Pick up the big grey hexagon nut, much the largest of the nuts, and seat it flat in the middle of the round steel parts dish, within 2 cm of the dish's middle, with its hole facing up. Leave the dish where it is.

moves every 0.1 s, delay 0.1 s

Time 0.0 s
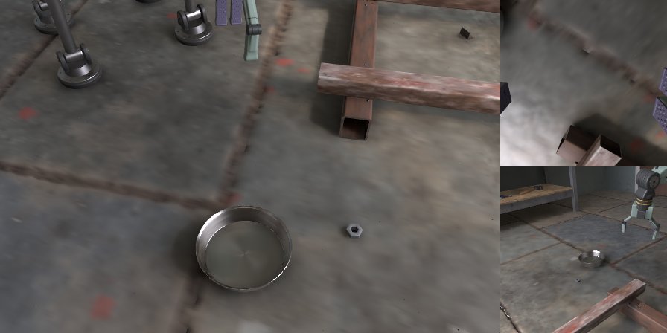C550 R492607408492598485471512595120e420525459

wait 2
R500500498500499500500
R499500496500498501500
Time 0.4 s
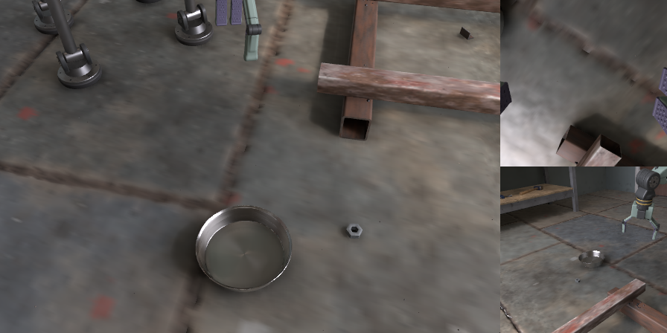C550 R492607407492598485470512595120e420525459

R498499493500496502500e501500494
R498499491500494502500e500500491
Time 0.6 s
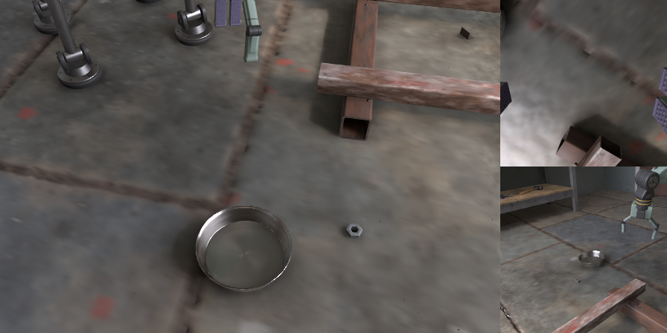C550 R492607406491598484468512594120e421525458

R498500489501493502500e500500490
R497501488501491502500e500501489
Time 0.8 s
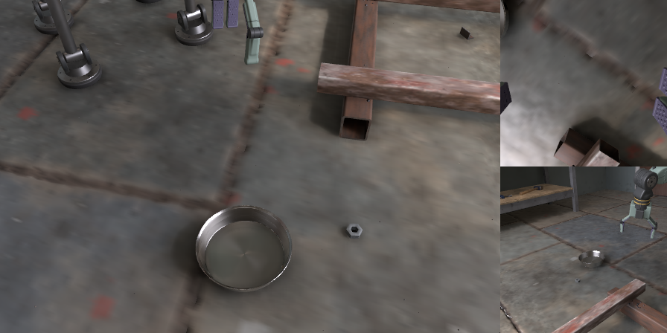C550 R492607405490598484464511593120e421525457

R497503489501487503500e498500488
R496506491501484503500e496499487
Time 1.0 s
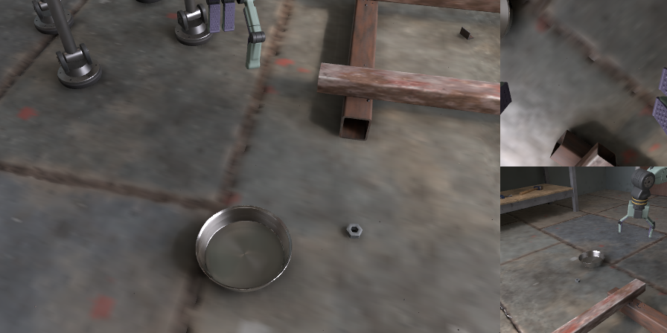C550 R491607401490598484455509589120e420525454

R496510492502482502500e495498485
R495513492503479502500e493497483
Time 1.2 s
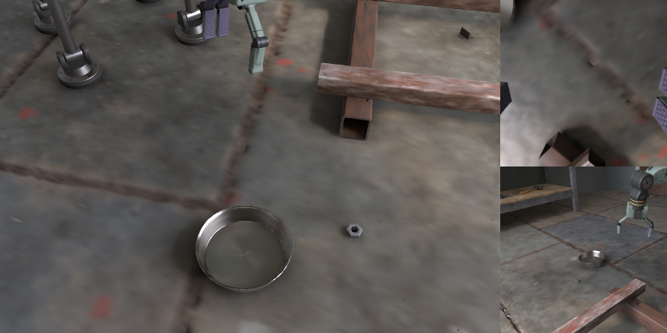C550 R490608400489598484447508584120e420525452

R496514492503476502500e492496481
R496515490502474502500e492495479
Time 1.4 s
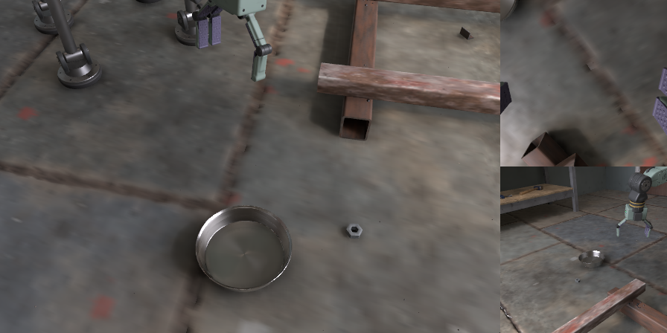C550 R489611399490598485434505575120e419524449

R497515487501473501500e492494477
R499513483501472501500e494494474
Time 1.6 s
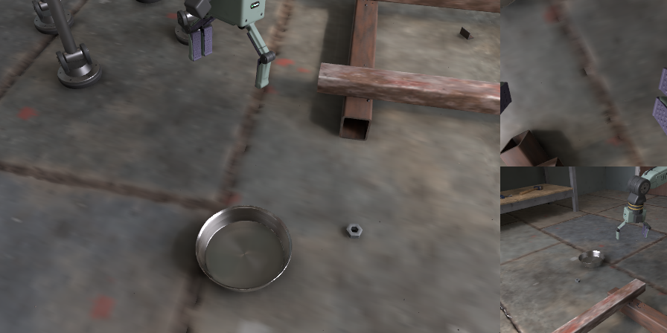C550 R489614396492598485421503561120e418524445

R502510480501472501500e496494472
R506508477500471500500e499493471
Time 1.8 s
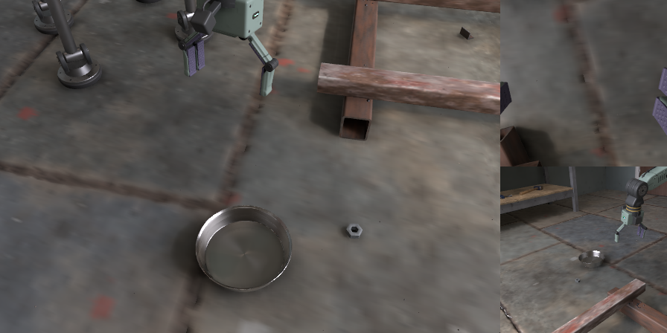C550 R488617393494599484410502544120e416522439

R510506474499470499500e501492469
R514503472498471499500e504491469
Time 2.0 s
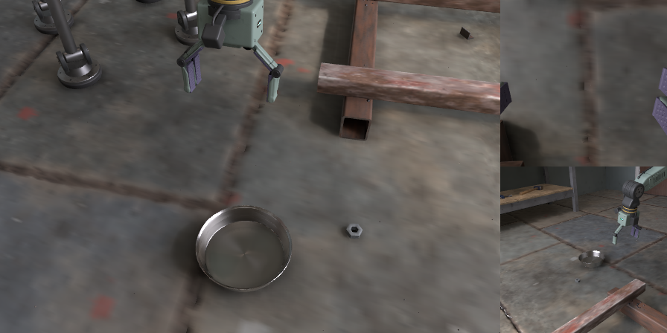C550 R491619386498599483402502519120e417520430

R519501470497471499500e507491468
R524498469497471498500e510490468
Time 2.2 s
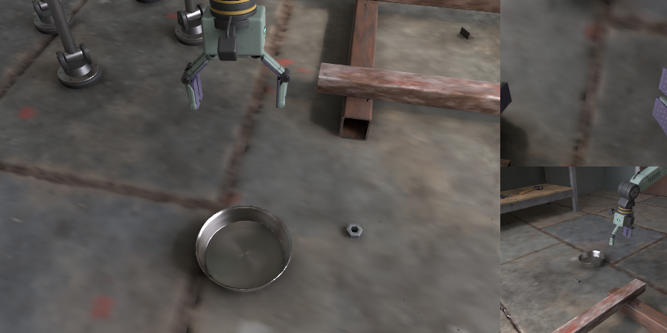C550 R493619382501598482400502503120e417519427

R528495469496471497500e512490469
R532492469495472496500
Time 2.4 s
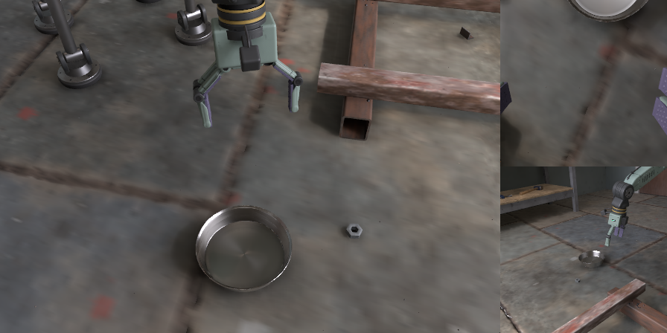C550 R498619375506598481402503483120e420518420

R536490470494473496500
R538487473493475496500
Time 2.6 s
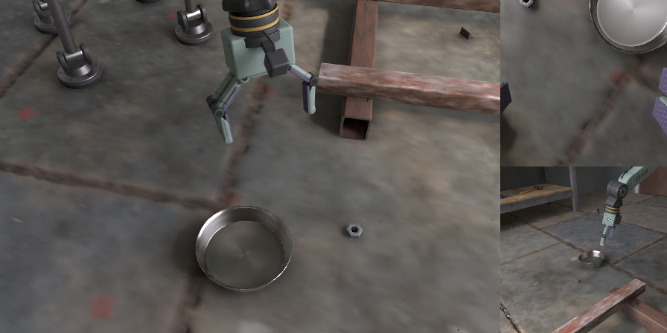C550 R507616367515597479409505458120e425514410

R540485475493476496500e519490478
R542483477493478495500e520491481
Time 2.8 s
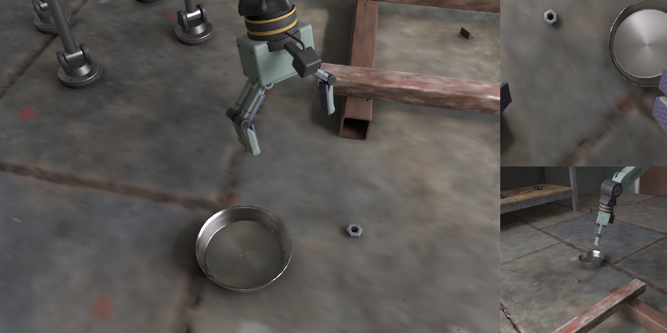C550 R516613362521595477418504443120e429512405

R542483481493480495500e520492483
R540483485493482495500e519492485
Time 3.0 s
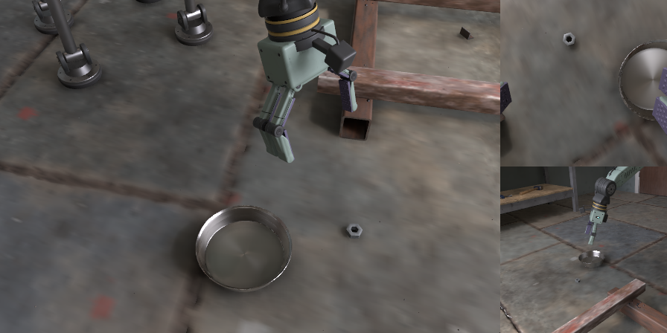C550 R524610358527593476427504432120e433510401

R537483488493484496500e517493488
R532485491494487496500e515494491
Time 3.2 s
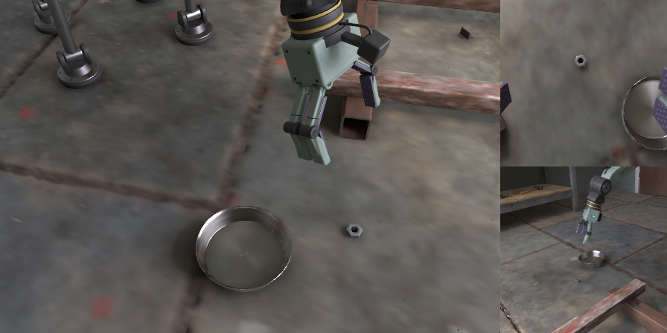C550 R532606355533591475436502423120e437508399

R528486493495490496500e513495493
R522489495497492497500e510496495
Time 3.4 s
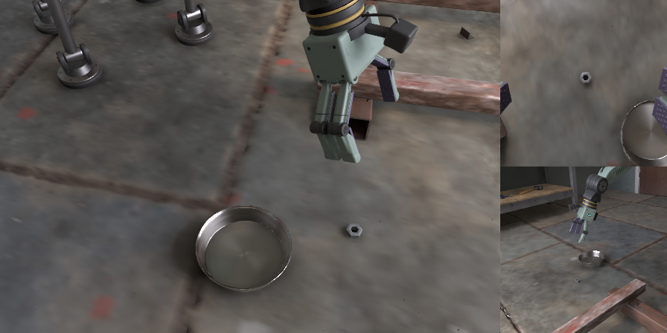C550 R537604354536590475441501419120e439508398

R516492497498494498500
R509496498498497499500
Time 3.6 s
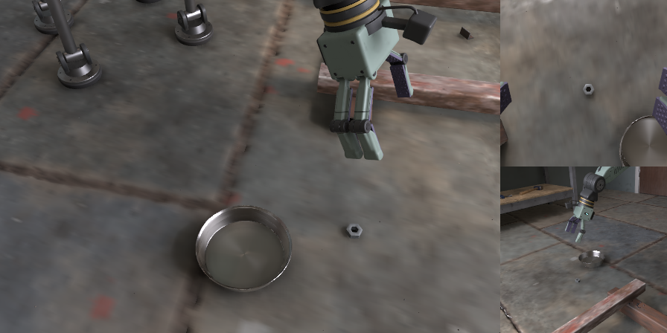C550 R542602353539589475446501416120e442507396

hold
hold
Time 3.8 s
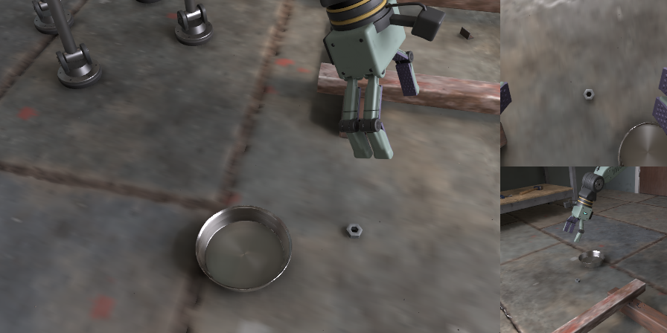C550 R543601353540588475447500415120e443506396

hold
R500501501
R500505500e499505500
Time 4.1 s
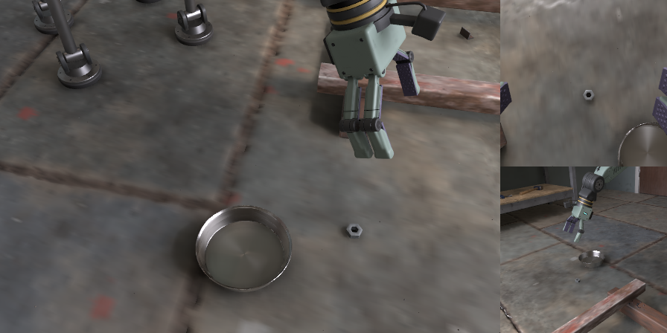C550 R543601353540588475447500415120e443506396

R500511500e499511500
R500518500e499518500
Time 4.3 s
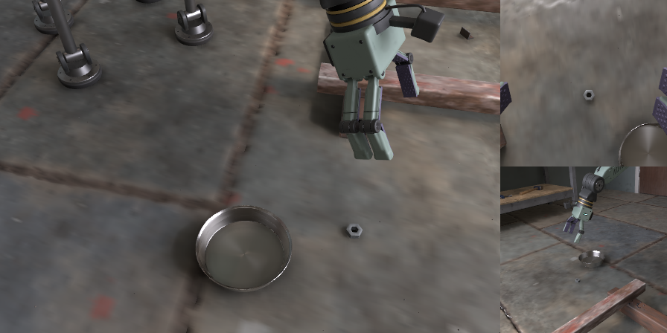C550 R543604353540588475447500415120e443508396

R500522500e500521501
R500527500e502523501
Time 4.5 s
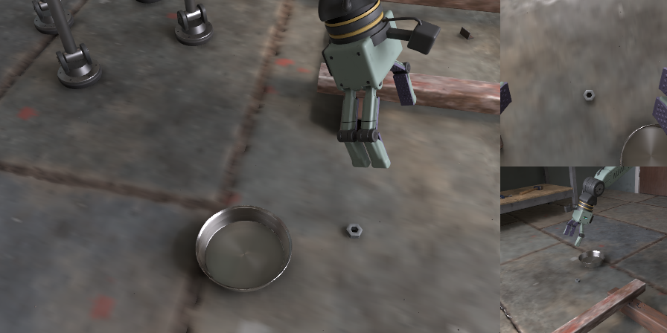C550 R543607353540588475447500415120e443510396

R500526500e502523501
R500524500e500522500
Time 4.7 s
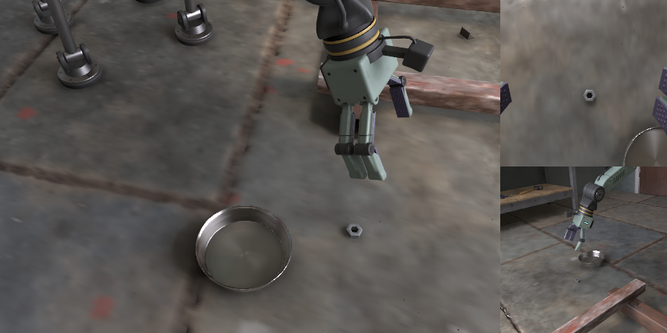C550 R543614353540588475447500415120e444518396

R500523499e500522500
R500523500e500522500
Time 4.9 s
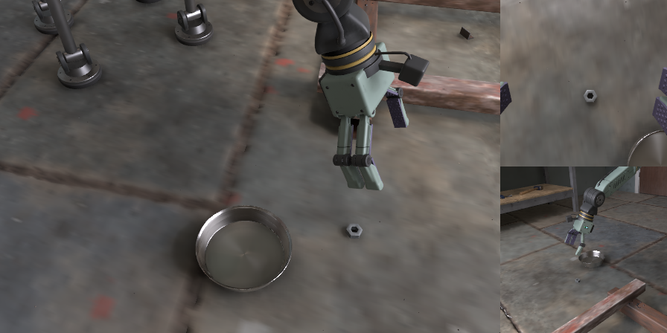C550 R543618353540588475447500415120e444520396

R500522500e499522500
R499522500e499523500
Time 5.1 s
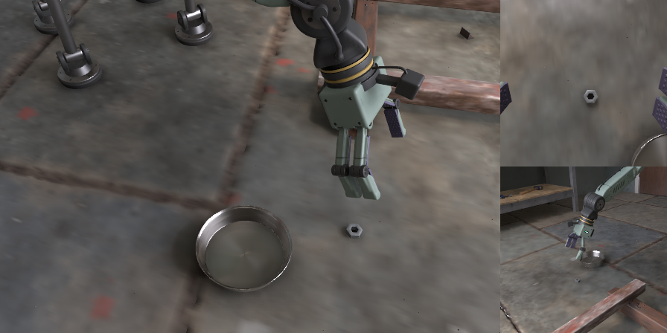C550 R543623353540588475447500415120e444527396

R499522500e499523500
R500521500e499522500
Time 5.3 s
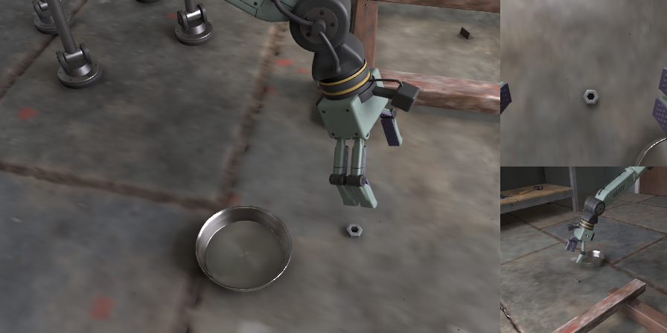C550 R543627353540588475447500415120e444529396

R500523500e500523500
R500522500e500522500
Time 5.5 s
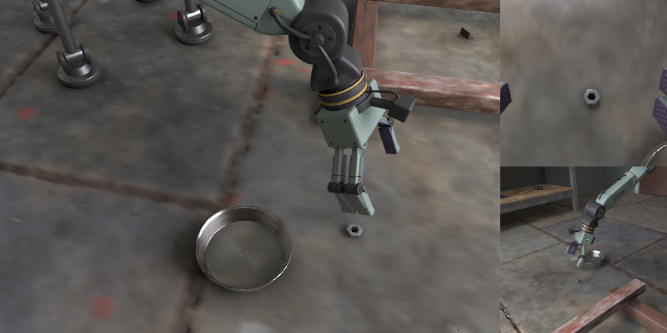C550 R543632353540588475447500415120e443534396

R500522500e500522500
R500521500e500521500
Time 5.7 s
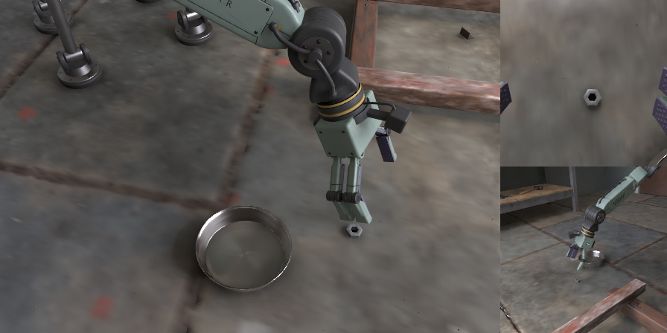C550 R543637353540588475447500415120e444541396

R500519500e499521500
R500514500e497520499
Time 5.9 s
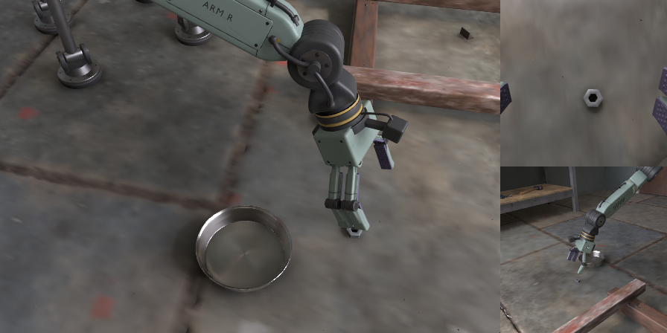C550 R543641353540588475447500415120e444543396

R500508500e497514499
hold
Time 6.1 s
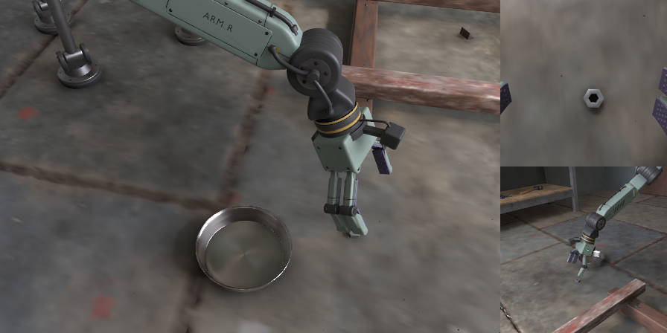C550 R543643353540588475447500415120e443547396

hold
hold
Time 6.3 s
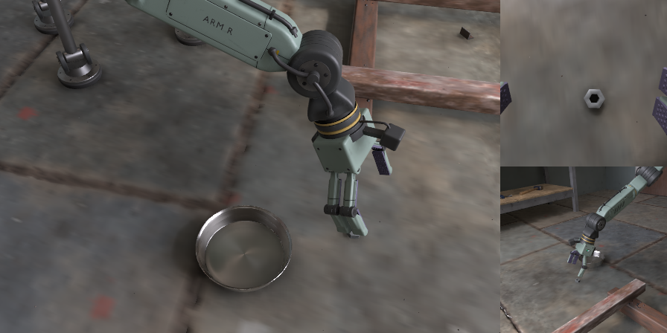C550 R543643353540588475447500415120e442549396

hold
R500501500
R499504499500500500460
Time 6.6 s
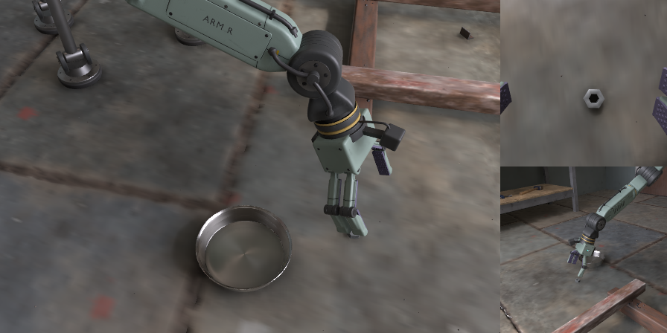C550 R543643353540588475447500415120e442549396

R496510498500500500460e503496495
R494515497500501500460e504495494
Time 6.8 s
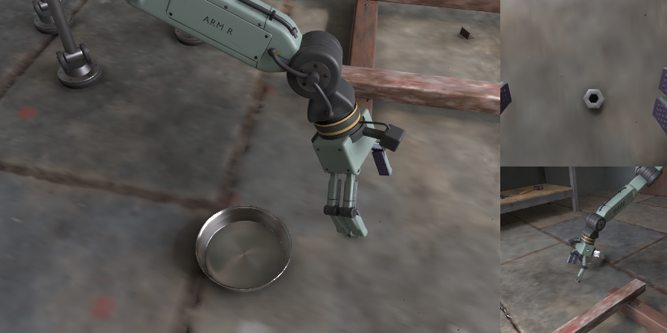C550 R543644353540588475447500415117e443548395

R493517497500501500460
R494518498501502500460
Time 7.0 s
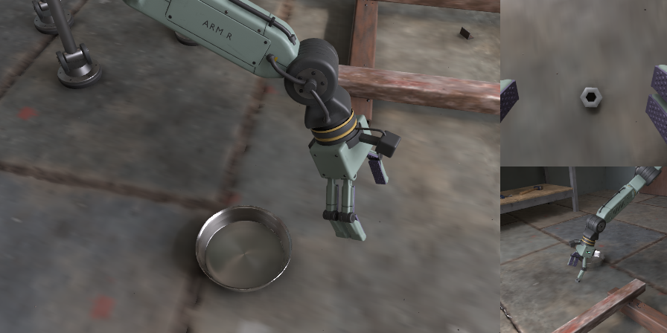C550 R541648352540588474446500416103e444548395

R495519498501502500460
R496518499500501500460
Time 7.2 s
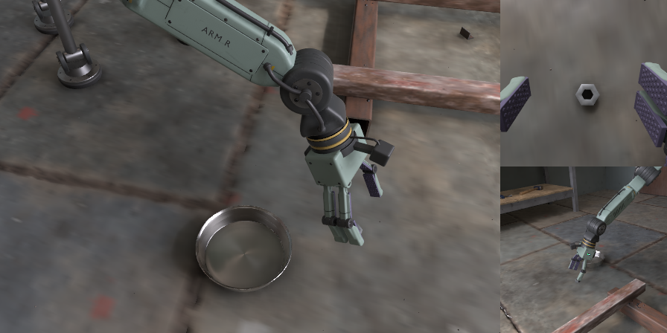C550 R540651351540588474446500416089e445548395

R498515500500500500462
R500510500
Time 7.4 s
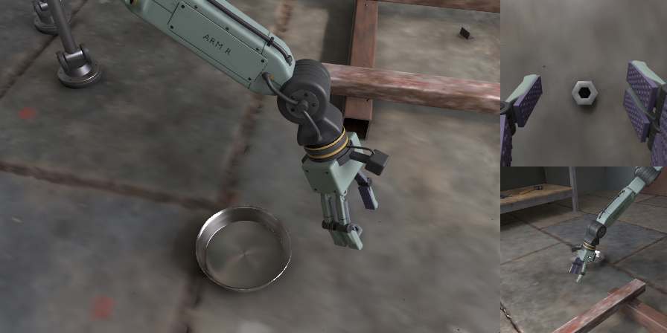C550 R539654351539588474445500417071e447549396

R500505499
hold
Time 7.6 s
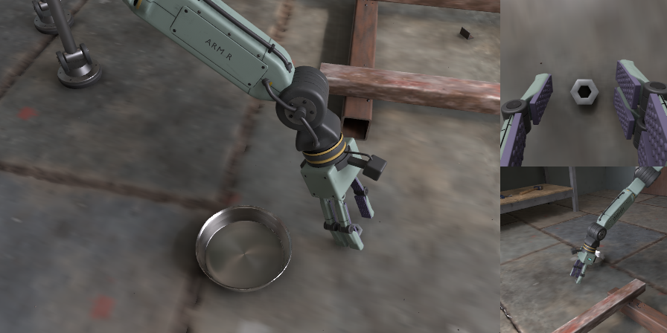C550 R539657351539588474445500417048e449549396

R500501501500500500460
R500501501500500500460
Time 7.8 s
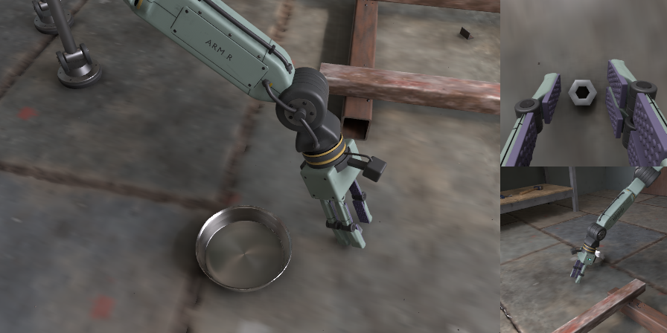C550 R539657351539588474445500417042e449549396

R500501501500500499461
hold
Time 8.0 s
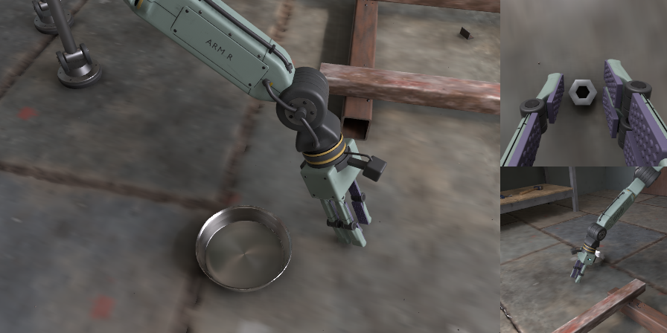C550 R539657351539588474445500417028e449549396

hold
hold
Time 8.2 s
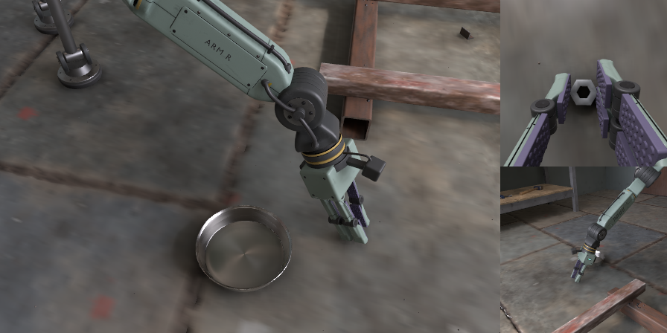C550 R539657351540588474445500417023e448549396

hold
hold
